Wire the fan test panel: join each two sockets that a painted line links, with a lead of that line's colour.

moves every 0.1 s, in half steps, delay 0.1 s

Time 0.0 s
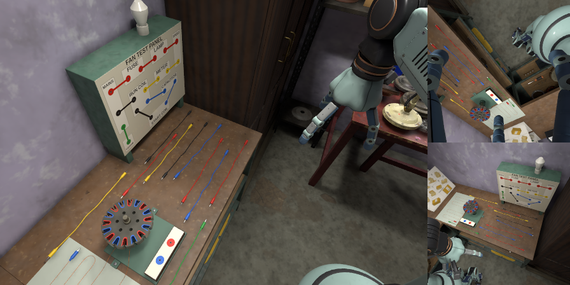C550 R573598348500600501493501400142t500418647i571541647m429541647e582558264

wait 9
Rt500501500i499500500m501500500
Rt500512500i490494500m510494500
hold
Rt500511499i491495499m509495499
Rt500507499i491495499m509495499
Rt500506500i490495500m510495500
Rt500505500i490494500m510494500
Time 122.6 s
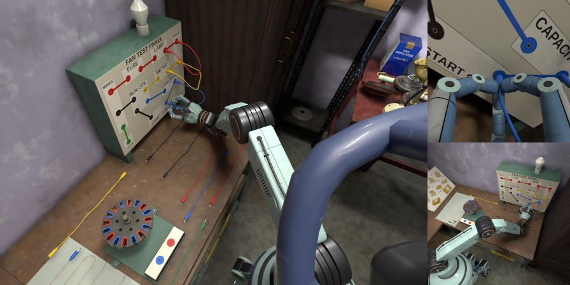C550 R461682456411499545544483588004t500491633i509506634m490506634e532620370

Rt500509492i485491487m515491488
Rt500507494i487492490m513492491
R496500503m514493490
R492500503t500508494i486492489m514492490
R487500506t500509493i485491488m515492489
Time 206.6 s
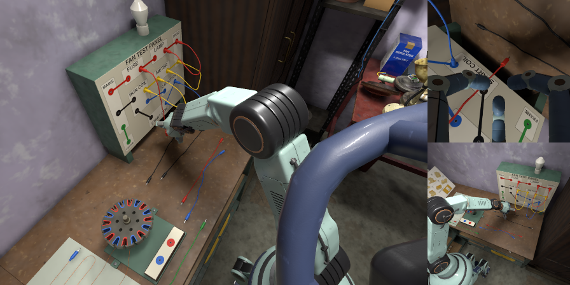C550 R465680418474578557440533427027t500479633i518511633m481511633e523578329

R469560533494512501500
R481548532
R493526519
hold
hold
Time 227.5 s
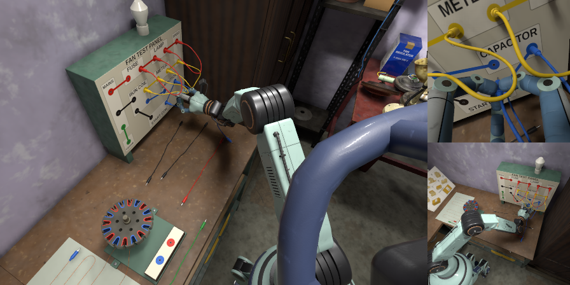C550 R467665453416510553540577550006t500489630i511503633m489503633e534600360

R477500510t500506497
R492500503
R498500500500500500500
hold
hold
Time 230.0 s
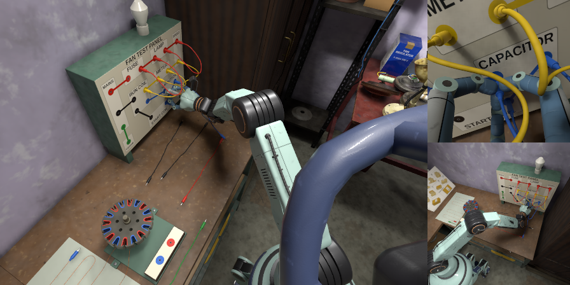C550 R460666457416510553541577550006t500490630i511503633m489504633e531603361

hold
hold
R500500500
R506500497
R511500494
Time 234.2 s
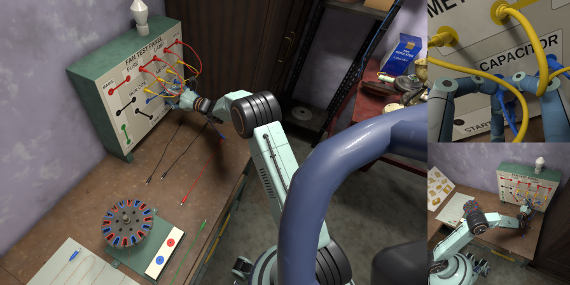C550 R459665457415506552537577552006t500490630i511503633m489503633e531605362

R500496500
R498498500
hold
R496500503
R496498503
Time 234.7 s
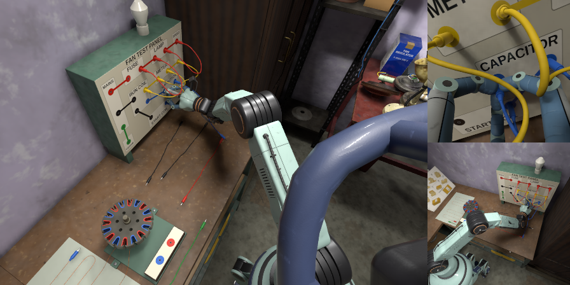C550 R459665457415506552537577552006t500490630i511503633m489503633e531605362

hold
hold
R500500502
R501500504
hold
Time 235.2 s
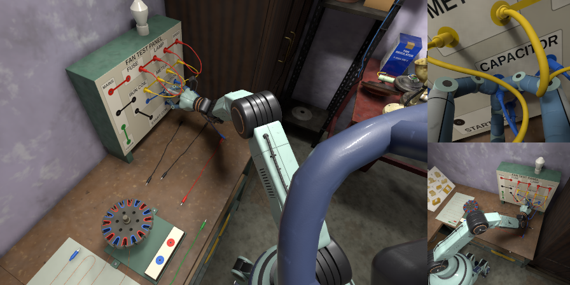C550 R459665457414506551537577552006t500490630i511503633m489503633e531605362

R502502502
R500502502
R499502504
hold
R497502505
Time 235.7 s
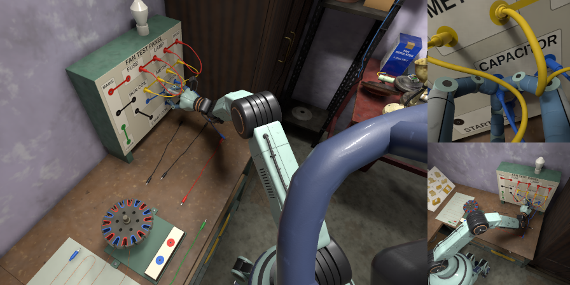C550 R459665457414506551537577552006t500490630i510503633m489503633e531605363

hold
R496500503
R494500503
hold
R495500505
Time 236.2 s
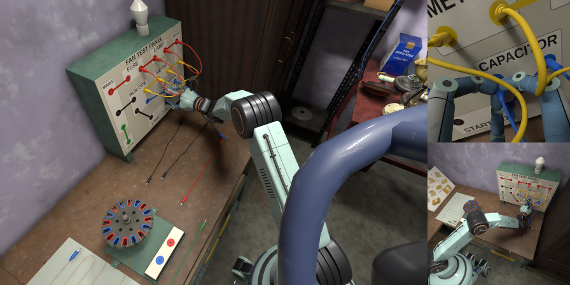C550 R459665458414506551537577552006t500490630i510503633m489503633e531605362

R494500503
R496502501
R498502502
hold
R496502503
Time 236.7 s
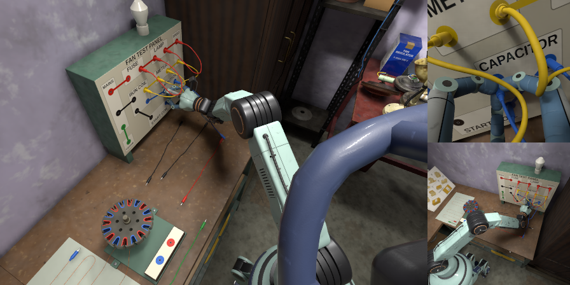C550 R459665458414506551537577552006t500490630i510503633m489503633e531605363

R494502503
hold
R492502503
R494502499
R496502501
hold
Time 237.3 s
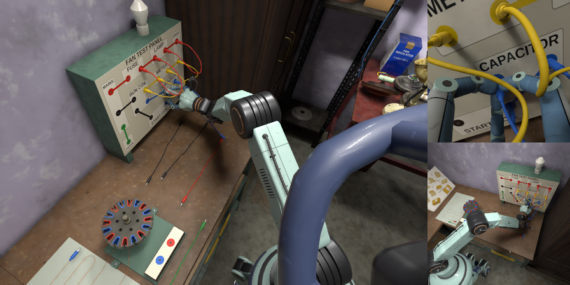C550 R458665458415506552537577552006t500490630i511503633m489503633e531605362

R496502503500500500500
hold
R494502503
hold
R494500503
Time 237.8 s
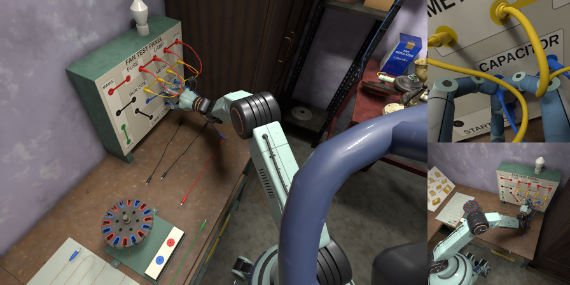C550 R458665458415506552537577552006t500490630i510503633m489503633e531606363

R494500503
R492502503
hold
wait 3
R494500503
hold
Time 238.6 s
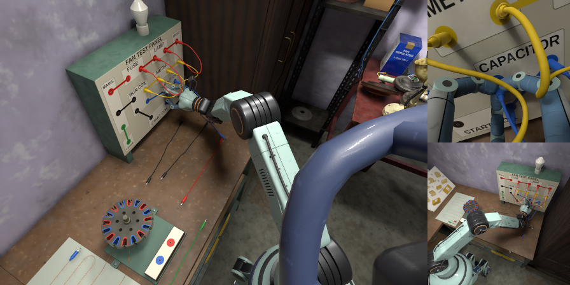C550 R458665458415506552537577552006t500490630i510503633m489504633e530606363

hold
R496502503
R498502500
hold
R498500498
R500498500
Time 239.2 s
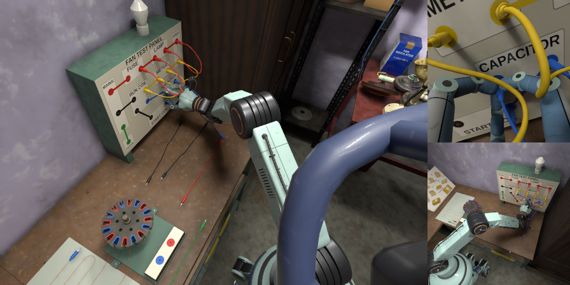C550 R458665458415506552537577552006t500490630i510503633m489503633e530606362

R500500500
R498500500
R496500501
R494500503
hold
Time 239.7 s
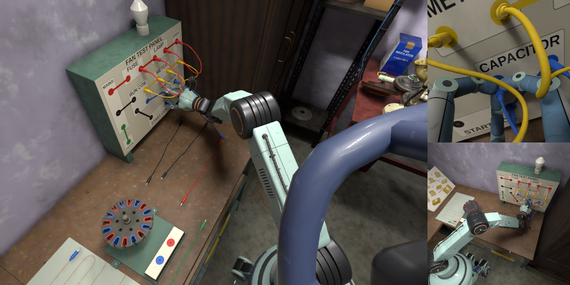C550 R458665458415506552537577552006t500490630i510503633m489503633e530606362

R496498501
R498498502
R501500504
hold
R500500502
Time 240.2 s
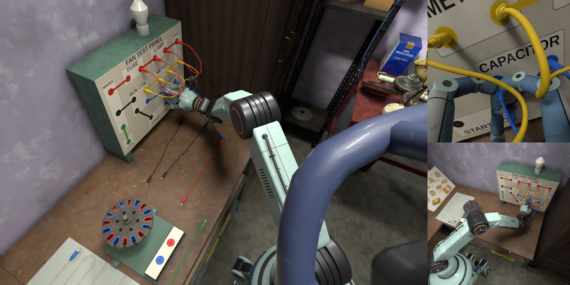C550 R458665458414506551537577552006t500490630i510503633m489503633e531606363

R502502502
R501502504
R499502504500500500500
R497502505
hold
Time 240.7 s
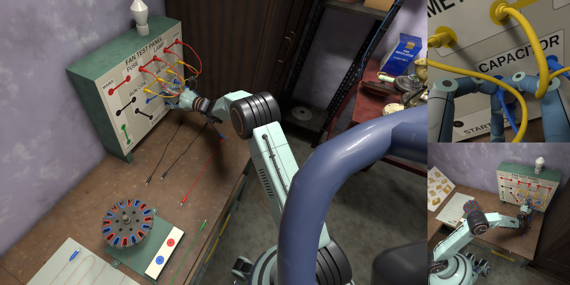C550 R458665458414506551536577553006t500490630i510503633m489503633e531606363

R494502503500500500500
hold
R493500505
R495502505
R496504503
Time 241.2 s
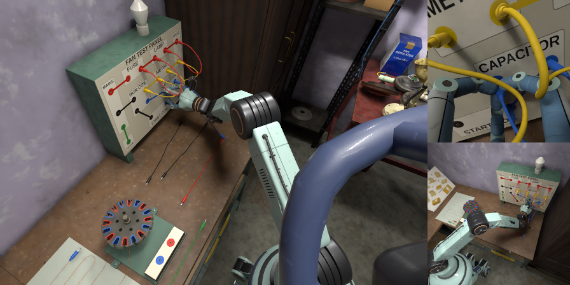C550 R458665458414506551536577553006t500490630i510503633m489503633e531606363

R498502500
R496502501
hold
R494502503
R492500503
R492502503
R494504499
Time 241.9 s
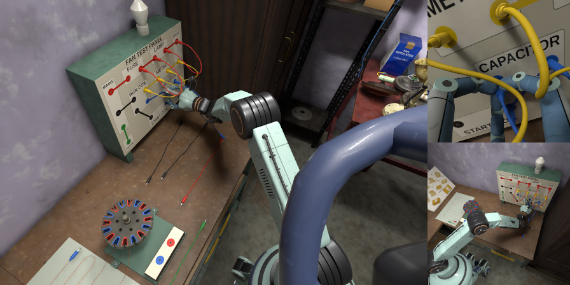C550 R458665458414505551536577553006t500490630i510503633m489503633e530606363

R496500501
hold
R494500503
R492500503
hold
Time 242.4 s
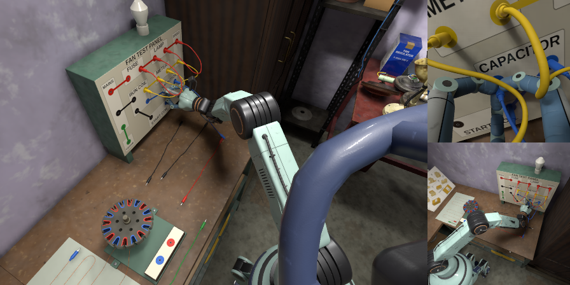C550 R458665458414506551536577553006t500490630i510503633m489503633e530606363

R494500501
R496500499
hold
R494500501
hold
R492500501
hold
R494498499
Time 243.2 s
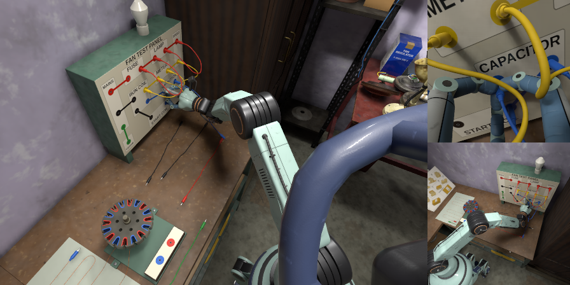C550 R458665458414506551536577552006t500490630i510503633m489503633e530606363

R496496499
hold
R498496498
R498496500
R498496500
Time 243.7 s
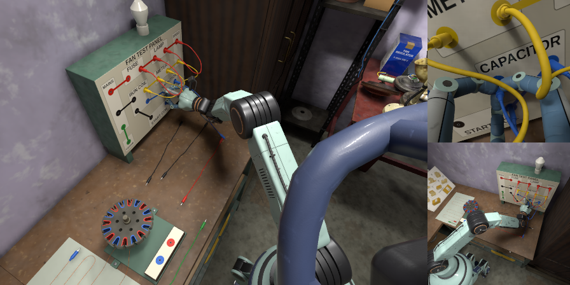C550 R458665458414506551537577552006t500490630i510503633m489504633e531605362

R502494502
R502496502
R498500500
R496500501
R494500501
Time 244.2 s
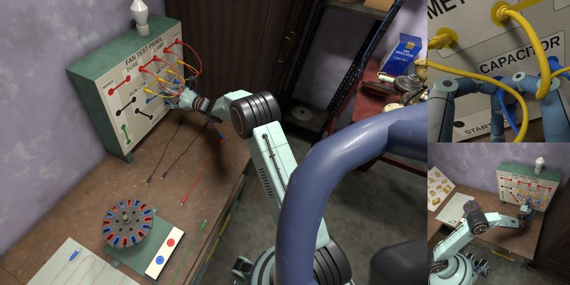C550 R458665458414506551536577553006t500490630i510503633m489504633e531606362

R494500503
R492500503
R497500505
R499502504
R499502506
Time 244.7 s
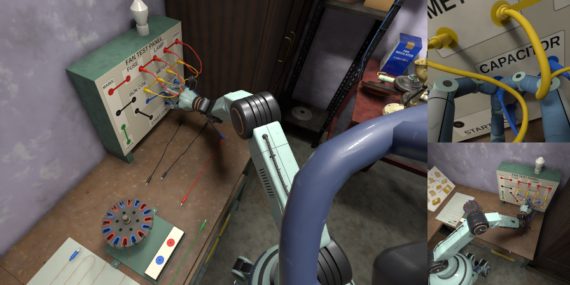C550 R458665458414506551536577553006t500490630i510503633m489504633e531606363

R501502506
R500504502
R498504500
hold
R496504503
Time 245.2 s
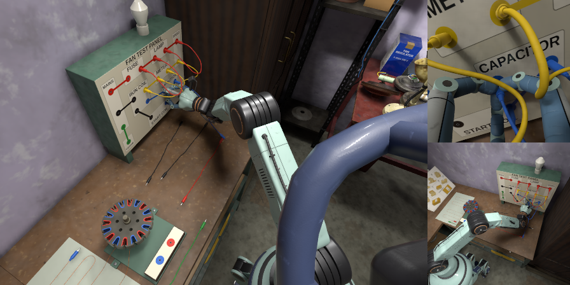C550 R458665458414505551536577553006t500490630i510503633m489504633e531606363

hold
R494504503
R497504505
R501508504
hold
R500510502
hold
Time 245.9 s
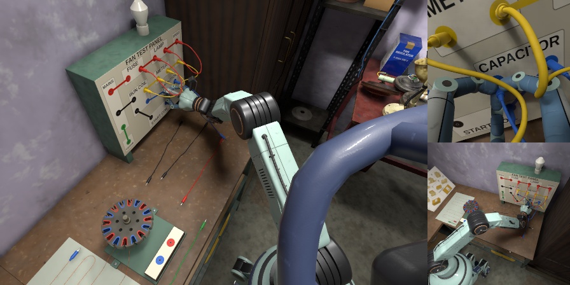C550 R458665458414505551536577553006t500489630i510503633m489503633e531607363

R500506500
R498506500
R496506503
R496504503
R494504503
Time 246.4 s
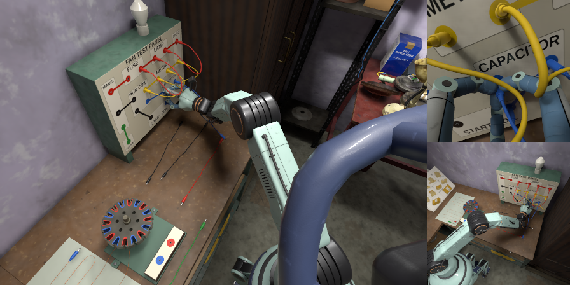C550 R458665458414505551536577553006t500489630i510503633m489503633e531606363

R496506503
R496508499
R498510498
hold
R499508496
R497506496
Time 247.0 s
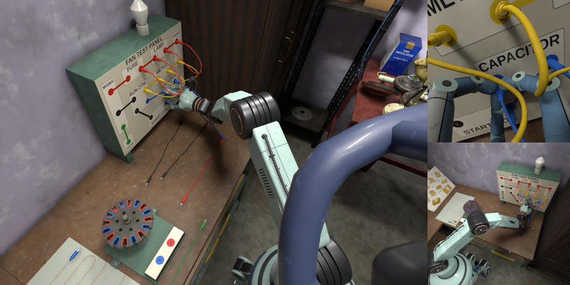C550 R458666458414505551536577553006t500489630i511503633m489503633e530606363

R496504499
R494502501
hold
R492504501
R492504499
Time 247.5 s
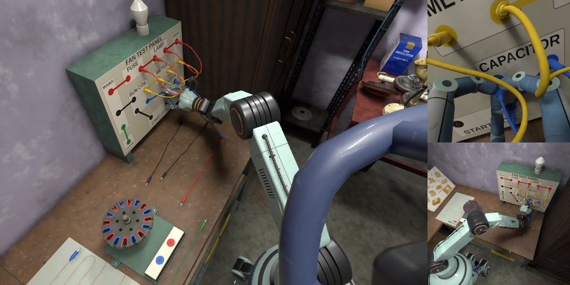C550 R458666458414505551536577553006t500489630i511503633m489503633e530606363

R493504495
hold
R495502495
R497502492
R495502497
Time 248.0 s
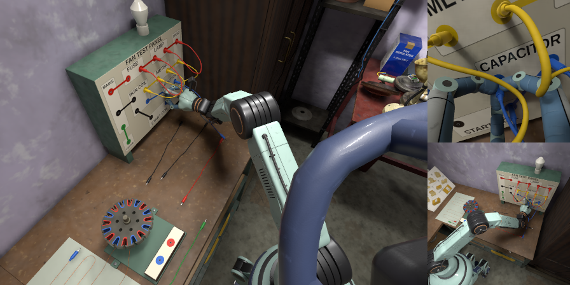C550 R458665457414505552536577553006t500490630i511503633m489503633e530606362

R496502501
R494502501
hold
R492502501
R494500499
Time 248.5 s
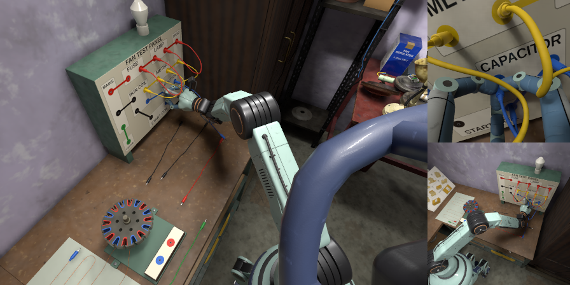C550 R458665457414505551536577553006t500490630i511504633m489503633e530606362

R496498499
R495498497
R498496498
R500496498
R498498498
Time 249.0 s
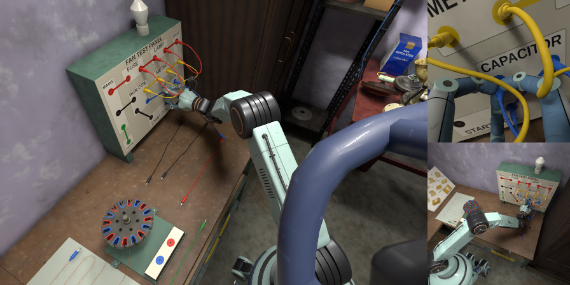C550 R458665457414506551537577552006t500490630i511504633m489503633e530605362

R496500501
R494500501
R494500501
R492500501
R496498503
R498496502
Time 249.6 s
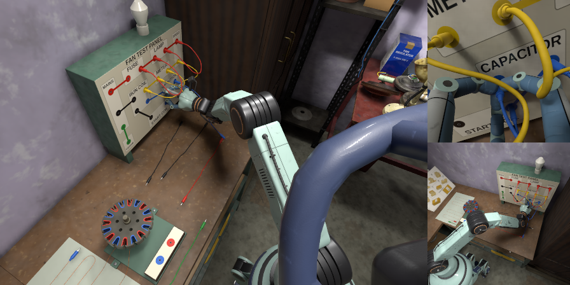C550 R458665457414506551537577552006t500490630i511504633m489503633e530606362

R498494502
R500494502
R502498502
R500500502m516494489
hold
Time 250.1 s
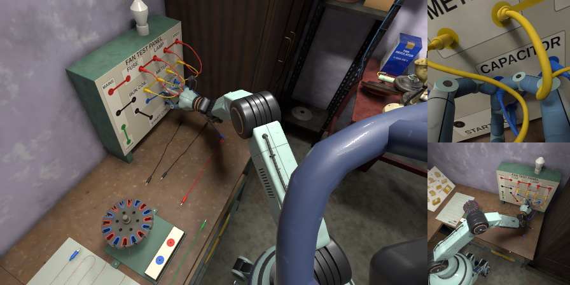C550 R458665458414506551536577553006t500490630i510503633m489503633e531605362

hold
R498500502
R496500503
R495500505
R493500505
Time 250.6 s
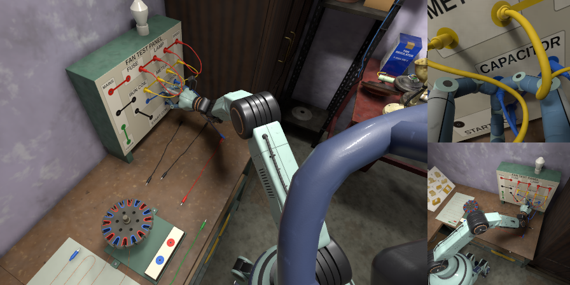C550 R458665458414506551536577553006t500490630i510503633m489504633e531606363

hold
hold
R498502500
hold
R498500502
hold
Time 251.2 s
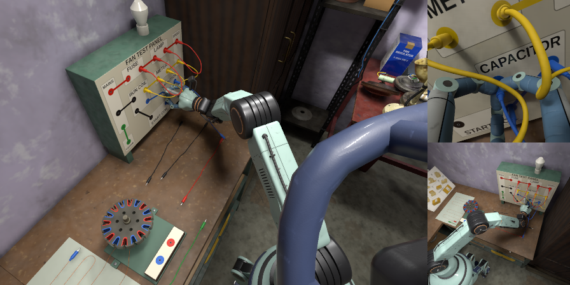C550 R458665458414506551536577553006t500490630i510503633m489504633e531606363

R500500500
hold
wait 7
Rt500504498i488496492m513496491
Rt500499500i496500496m505500496
Rt500495502i502504499m499503499
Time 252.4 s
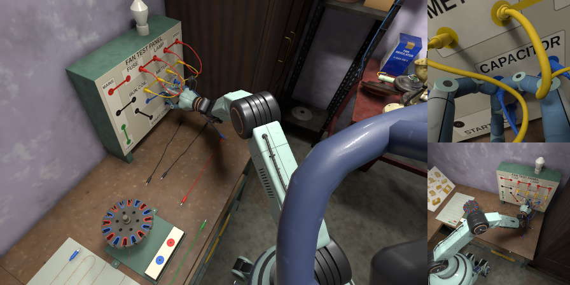C550 R458665458414506551536577553006t500490630i510503633m489504633e531606363

Rm498504499
Rt500495502i502504500m498504500
Rt500496501i503504500m497504500
hold
Rt500499500i502501500m499501500
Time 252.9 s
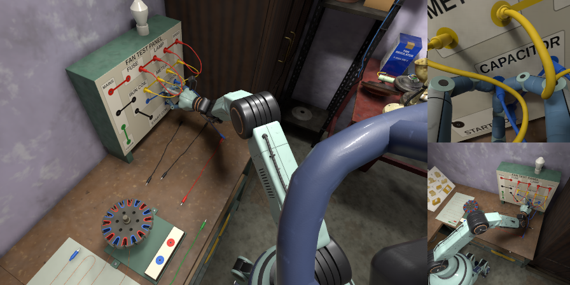C550 R458665458414506551536577553017t500484632i514509632m486508633e531606363

R504500497503496504500
R510502496504492510500t500502500i498498500m502499500
R517502493504492510500t500503499i497497498m504497498
R519502491503492508500t500502500i498499500m501499500
R515500491t500503498i496498497m504497497
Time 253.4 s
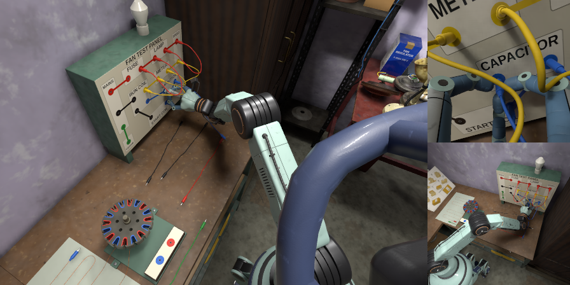C550 R460665456412500547529577556014t500485632i513507632m487507632e533608365

R506500497502498502500t500500501i500500501m499500501
R500500500
Rt500503501i498499502m502499502
Rt500505500i497498501m504498501
Rt500505500i496498500
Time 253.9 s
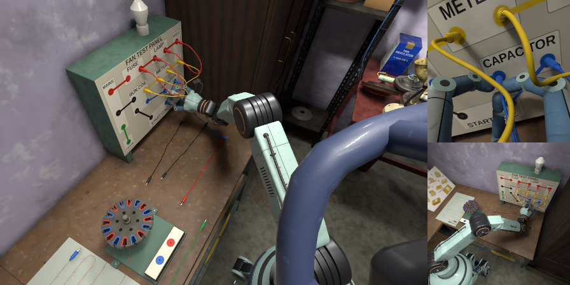C550 R462665456411498546528577557010t500487633i511507632m488506633e533608365

Rt500505500i496497500m505497500
Rt500505500i500499500m501500499
Rt500500499i499499500m502499499
Rt500504497i494496496m507496495
R494500503i493496495m508495494
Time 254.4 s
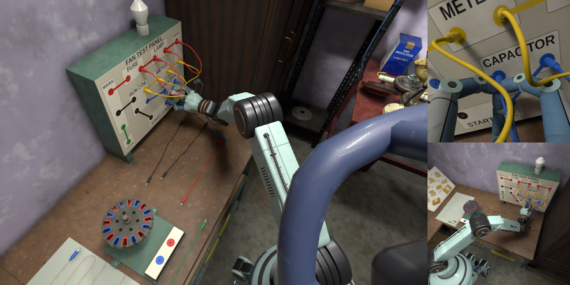C550 R462665456411498546528577557004t500492632i510505633m490506634e533608365

R489500506t500505497i492496495m509495494
R485500507i492496495
R481500509t500506497i491495495m510494493
R479500509i491495494m511494492
R475500510t500506497i490494494m512494492
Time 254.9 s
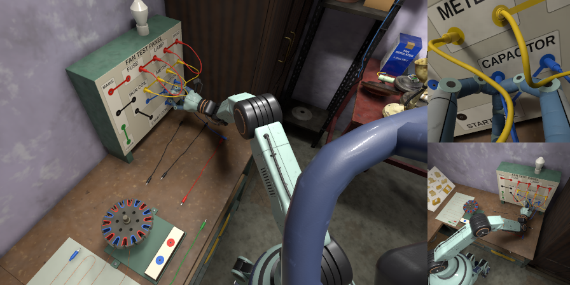C550 R461665456411498546528577557003t500492631i509505632m490505634e533609365

R474500512t500507496i489494493m513493491
R474500514
Rt500508496i488493493m514493490
hold
Rt500509495i487493491m515492488
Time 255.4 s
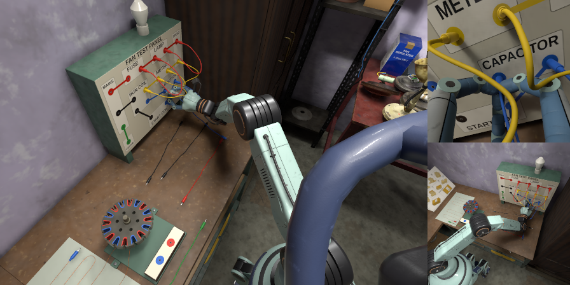C550 R460665456411498546528577557003t500492631i509505631m490505633e532610365

hold
Rt500510495i487493491m517491488
Ri486492490m517490487
Rt500511494m518490486
Ri485492489
Rt500512493i484491488m519489485
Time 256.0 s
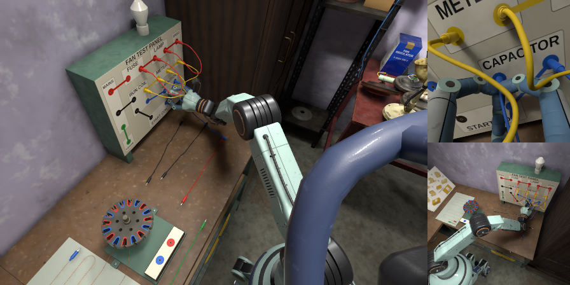C550 R460665456411498545528577557002t500492630i508504631m490505633e532610365

hold
Rt500513493i483491487m520489484
Rt500513492i483490486m521488483
hold
Rt500514491i482490485m522488481
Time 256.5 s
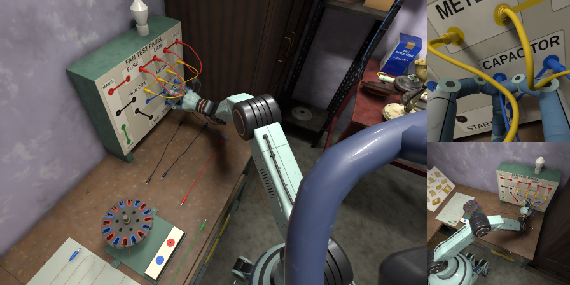C550 R460665456411498545527577557002t500492630i508504630m490506633e532610365

hold
Rt500515491i481489484m523487480
Rt500515490i480489483m523487479
hold
Rt500516489i479489482m524486478
Rt500517489i479488481m525486477
R487500508t500514490i481490484m522487480
R498500502t500506496i490495493m514493490
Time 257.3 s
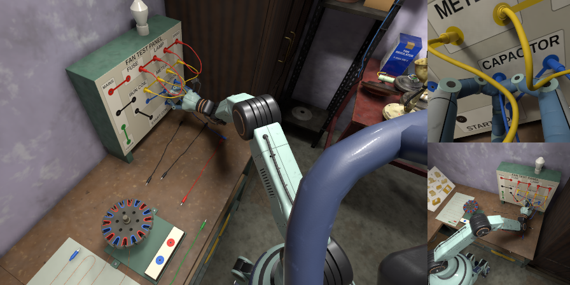C550 R460665457411498545528577557001t500494630i507503630m490505633e532610365

R502498500t500492502i504503501m499501499
R502498500t500489502i508506502m494504500
Rt500488503i509507503m493505500
Rt500492502i509506503
Rt500498500i503502501m498501500
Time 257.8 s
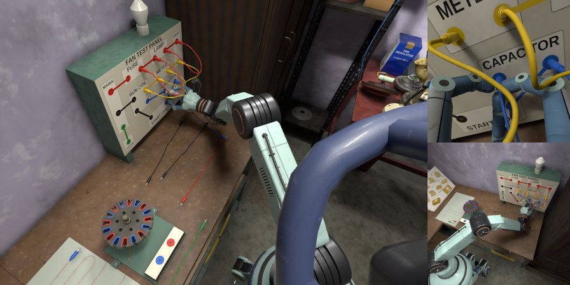C550 R460665456411498545527577557018t500483633i514508632m485508632e532609365

Rm499500500
R515500493496502499500t500497500i502501500m497501500
R538498482491506497500t500497500
R558498468487508496500i502501500
R572500460485510494500m499501500
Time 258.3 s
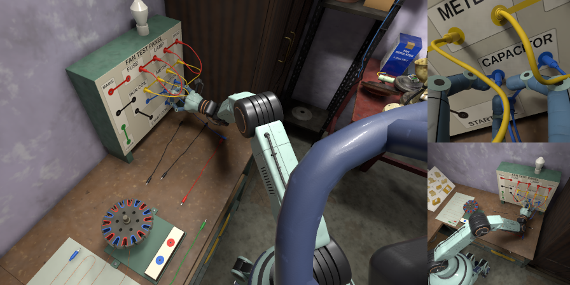C550 R466665454412501548530579553026t500479632i518510633m482510633e535603362

R573502462492506477500
R564502467503496455500
R554502473512488439500
R545502478520486434500
R540502481524484437500
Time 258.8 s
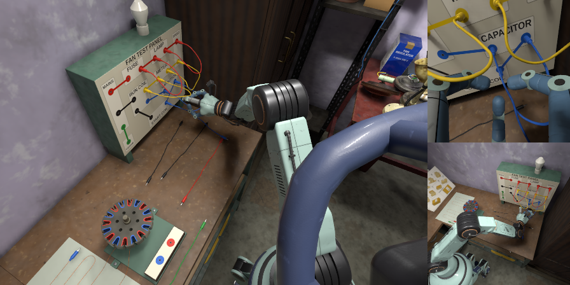C550 R483667445418530549555562555027t500479632i518511633m481511633e542586352

R536500484524480437500
R534500486525478439500
R535498488529476441500
R533498489529474443500
R533498489529472443500
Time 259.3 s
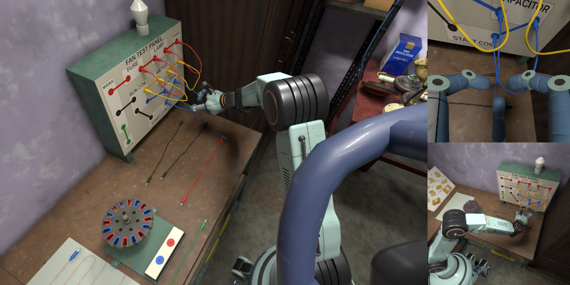C550 R494668441435560547563509577027t500479632i518511633m481511633e544577343

R533500491527468445500
R533502491526464447500
R533506493522460450500
R533512493518456450500
R530518495515452453500
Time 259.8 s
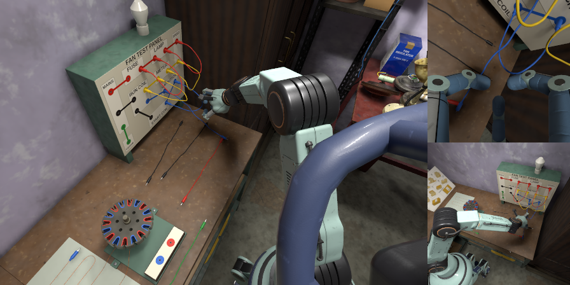C550 R503669439454576546527463589027t500479632i518511633m481511633e544574338

R526522498509450456500
R524528498503446459500
R518532501499444460500
R515534504496444460500
R511534504490444461500
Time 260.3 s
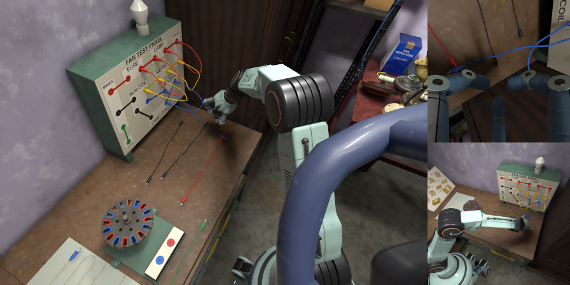C550 R510676438468590531465459584027t500479632i518511633m481511633e543580345

R507534505486446462500
R505536507483448460500
R507538507481448457500
R505538505481452457500
R505540503481458457500
